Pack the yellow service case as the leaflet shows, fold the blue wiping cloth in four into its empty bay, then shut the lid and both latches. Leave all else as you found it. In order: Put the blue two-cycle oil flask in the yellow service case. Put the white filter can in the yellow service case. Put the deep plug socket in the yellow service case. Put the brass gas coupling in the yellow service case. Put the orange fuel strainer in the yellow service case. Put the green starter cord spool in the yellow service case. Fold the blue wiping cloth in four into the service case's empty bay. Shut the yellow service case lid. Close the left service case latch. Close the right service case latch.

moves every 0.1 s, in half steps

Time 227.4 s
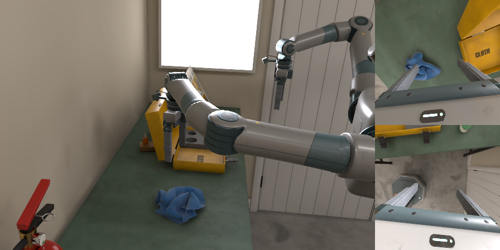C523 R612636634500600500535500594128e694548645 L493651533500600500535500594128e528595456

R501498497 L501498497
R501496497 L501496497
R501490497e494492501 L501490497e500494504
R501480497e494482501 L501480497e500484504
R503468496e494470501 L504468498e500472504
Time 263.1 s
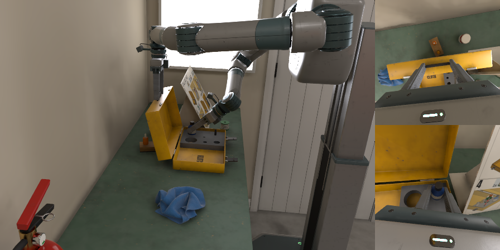C523 R508676645431567527537500593038e575595700 L471623613500600500512500599080e506546536

R503514497
R504512499
R504508499e493500496
R501498498e498498501
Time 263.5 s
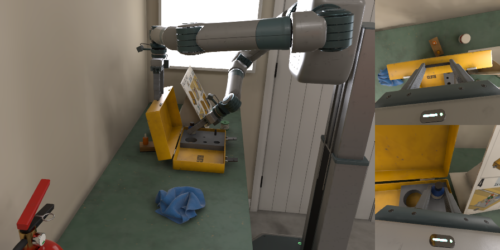C523 R508677645430566527537500593038e576596700 L471623613500600500512500599080e506546536

L501498498
hold
hold
hold
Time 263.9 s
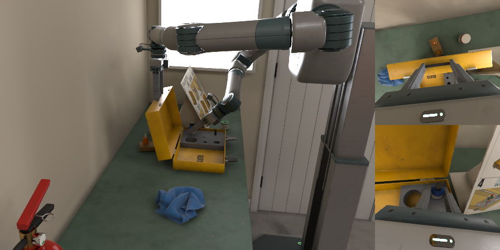C523 R508677645431567527537500593038e576596700 L471623613500600500512500599080e506546536

hold
R504498499500500500510
R504492499500500500508 L501498498
R504460499
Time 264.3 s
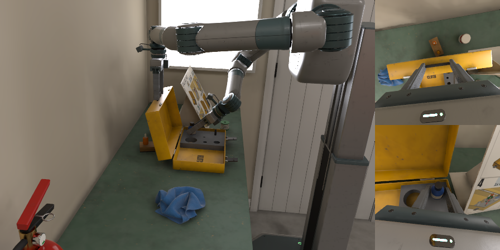C523 R508677645431567527537500593046e576596700 L471623613500600500512500599080e506546536

R502424499499498498500
R505396503501488487500e490430546
R510386508500472475507e491394567
R516386514499456459500e498356585
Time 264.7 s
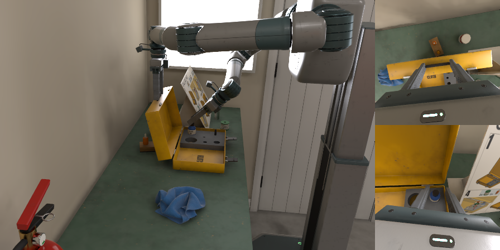C523 R509661646434572522529498596053e575587706 L471623613501600500512500599080e506546536

R524392519498442445505e509334589
R528396519496436439500e515328579
R530400519496436439507e515338562
R528396519497432443500
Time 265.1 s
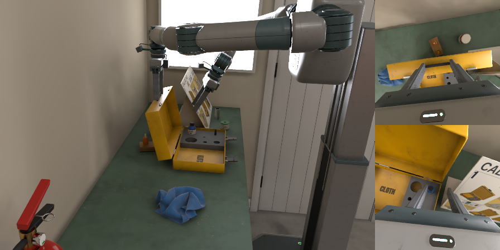C523 R513646649457590502494494600064e577561719 L471623613500600500512500599080e506546536

R523388525499428449511
R514376529503420458500
R507368535506412467511
R491372537508408477500
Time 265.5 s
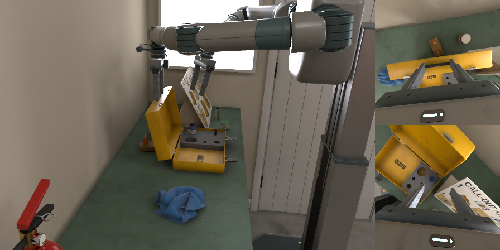C523 R515627655480598491451498587086e580542724 L471623613500600500512500599080e506546536

R473382538507406481500 L503496497
R442406532505414488500 L519490495501500502500
R409428522499426496500 L542482493501500504500
R382454515494438502500 L547480491
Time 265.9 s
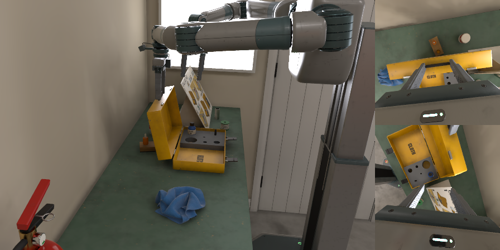C523 R502612661492599485415501552086e575533722 L475622613498600500511500599080e505545532

R365474507493446504500e413492453 L540484494e497498488
R358488505491452505500e402500443 L547486491e497500488
R354496504491454506500e395506433 L574482489501500502500e494494477
R358512503491454506500 L606480486501500504500
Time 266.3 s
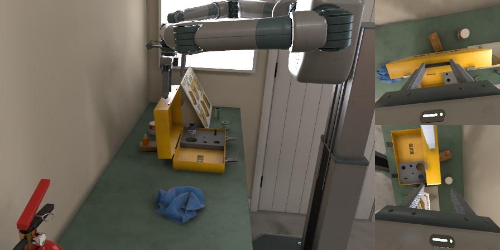C523 R482611662495598478405502531086e563533715 L482620612497600500512500599080e504545530

R368532500492452508500 L624484483501500504500
R393566495493462506500 L604490487501500502500
R424600493 L566496491
R456628491e447572442
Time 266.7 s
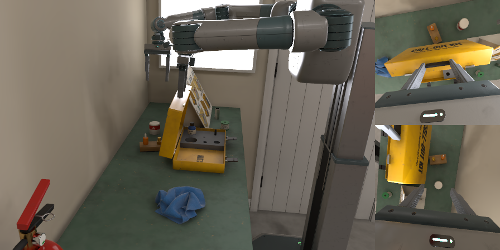C523 R465621661498596473401502512086e549540703 L497618610494600501512500599080e503543525

R480644489e467574455 L514494496
R495648489503500503500
R501646489
R504640491
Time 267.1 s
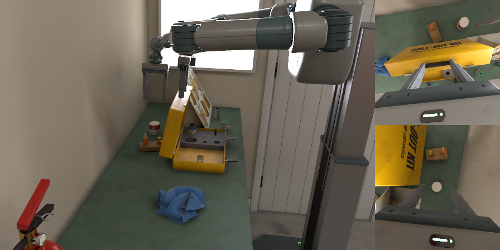C523 R463647660498596474401501511086e544555695 L497619610494600501512500599080e503544525

R504636493
R503628495e482576447
R503618497
R504588499
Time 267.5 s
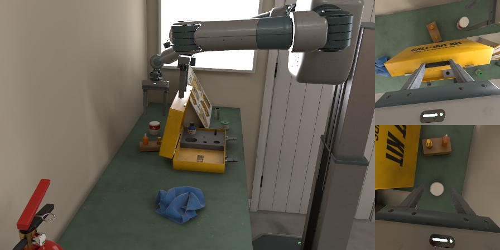C523 R463665659498597474401501511086e542564690 L497619610495600500512500599080e503544525

R506550498
hold
R504502499
hold
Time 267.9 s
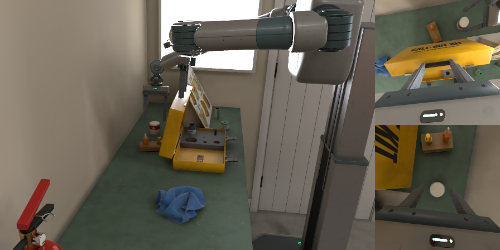C523 R463670659497597474401500511086e542568688 L498619610495600501512500599080e503544525

hold
R501514496500500500486
R501534496500500500484
R503548495
R503550495
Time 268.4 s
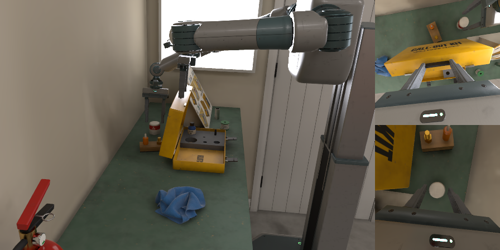C523 R463674659498596474401500511070e541571685 L498619610495600501512500599080e503544525

R503536497
hold
hold
R504496499501500502481
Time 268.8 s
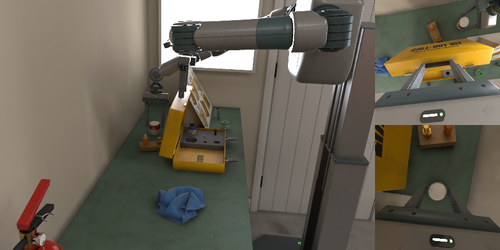C523 R463679659497597474401500511070e541574682 L497619610495600500512500599080e503544525

hold
hold
R503496497500500500493
hold
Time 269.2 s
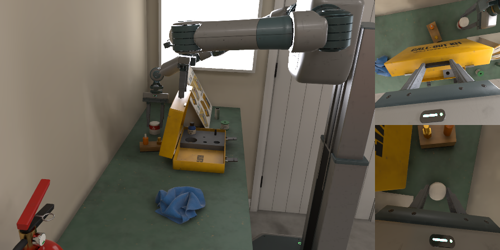C523 R463679659497596474401500511055e541574682 L497619610495600500512500599080e503544525

hold
R503496497500500500504
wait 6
R505494497
hold
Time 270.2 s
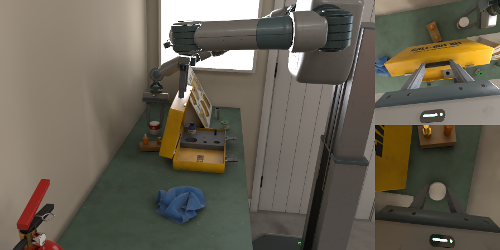C523 R463679659497596474401500511055e541574682 L497619610495600500512500599080e503544525

R505494497
hold
hold
R503466497
R504434499
